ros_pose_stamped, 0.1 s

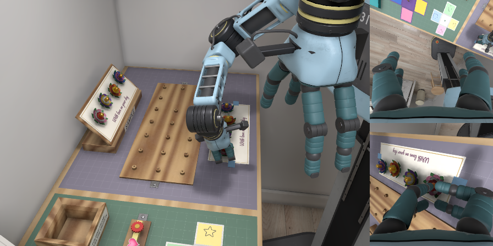R 279 -195 33, -41 -40 -82, 4 89 -46, 0, tips 1 -3 133, 19 13 106, -19 13 105, -19 -12 106. L 328 222 440, 0 0 -100, 0 -100 0, 112, tips 19 66 131, 19 -66 131, -19 -66 131, -19 66 131. Base. Camera 534 523 715, -15 -77 -62, -98 20 -2
right_pose: {position: {x: 0.2786, y: -0.1947, z: 0.0333}, orientation: {x: -0.071, y: -0.950, z: 0.227, w: 0.200}}
right_gripper: {position: 0.0001}
right_thumb: {thumb_x: 0.0010, thumb_y: -0.0033, thumb_z: 0.1335}
right_index: {index_x: 0.0186, index_y: 0.0130, index_z: 0.1058}
right_middle: {middle_x: -0.0186, middle_y: 0.0126, middle_z: 0.1055}
right_ring: {ring_x: -0.0186, ring_y: -0.0125, ring_z: 0.1056}
left_pose: {position: {x: 0.3284, y: 0.2222, z: 0.4402}, orientation: {x: 1.000, y: 0.000, z: 0.000, w: 0.001}}
left_gripper: {position: 0.1117}
left_thumb: {thumb_x: 0.0186, thumb_y: 0.0661, thumb_z: 0.1310}
left_index: {index_x: 0.0186, index_y: -0.0661, index_z: 0.1310}
left_middle: {middle_x: -0.0186, middle_y: -0.0661, middle_z: 0.1310}
left_ring: {ring_x: -0.0186, ring_y: 0.0661, ring_z: 0.1310}
base: {forward: 0.0000, left: 0.0000, turn_left: 0.000}

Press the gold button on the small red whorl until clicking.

right_pose: {position: {x: 0.2768, y: -0.1955, z: 0.0212}, orientation: {x: -0.071, y: -0.951, z: 0.224, w: 0.200}}
right_gripper: {position: 0.0000}
right_thumb: {thumb_x: 0.0010, thumb_y: 0.0015, thumb_z: 0.1323}
right_index: {index_x: 0.0186, index_y: 0.0132, index_z: 0.1060}
right_middle: {middle_x: -0.0186, middle_y: 0.0126, middle_z: 0.1050}
right_ring: {ring_x: -0.0186, ring_y: -0.0126, ring_z: 0.1058}
left_pose: {position: {x: 0.3294, y: 0.2214, z: 0.4403}, orientation: {x: 1.000, y: 0.000, z: -0.001, w: 0.000}}
base: {forward: -0.0002, left: 0.0001, turn_left: 0.000}
